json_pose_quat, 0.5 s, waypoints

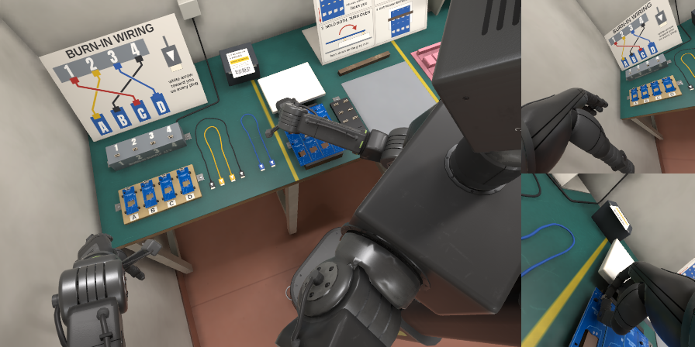R 507 -200 828, -1 -20 -98, 85 -52 10, 0, tips 15 31 90, 16 46 92, 6 37 54, -8 35 48, -18 35 44. L 413 386 1157, 0 0 -100, -100 0 0, 81, tips 13 10 103, 18 -89 104, 3 -90 105, -11 -90 102, -24 -88 86. Base. Camera 113 267 1738, 33 -26 -91, -76 -65 -9
{"right": {"position": [0.507, -0.200, 0.828], "rotation": [0.085, 0.871, 0.480, -0.054], "gripper": 0.000, "thumb": [0.015, 0.031, 0.090], "index": [0.016, 0.046, 0.092], "middle": [0.006, 0.037, 0.054], "ring": [-0.008, 0.035, 0.048], "little": [-0.018, 0.035, 0.044]}, "left": {"position": [0.413, 0.386, 1.157], "rotation": [0.001, 0.707, -0.707, 0.000], "gripper": 0.081, "thumb": [0.013, 0.010, 0.103], "index": [0.018, -0.089, 0.104], "middle": [0.003, -0.090, 0.105], "ring": [-0.011, -0.090, 0.102], "little": [-0.024, -0.088, 0.086]}, "base": [0.000, 0.000, 0.000]}

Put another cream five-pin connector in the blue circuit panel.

{"right": {"position": [0.509, -0.199, 0.827], "thumb": [0.016, 0.034, 0.089], "index": [0.016, 0.041, 0.090], "ring": [-0.009, 0.034, 0.049]}, "left": {"position": [0.413, 0.385, 1.157]}}
